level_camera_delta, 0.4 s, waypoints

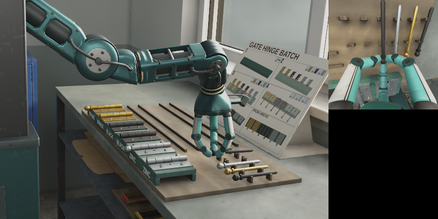R 142 424 1179, 8 98 -16, -13 -15 -98, 10, tips 0 -13 151, 12 7 151, -11 7 150. Base. Camera 476, 1 26 96, 100 -5 0

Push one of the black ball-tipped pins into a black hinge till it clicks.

R466469513502500501507t500525484i471483476m528483478 B500500500
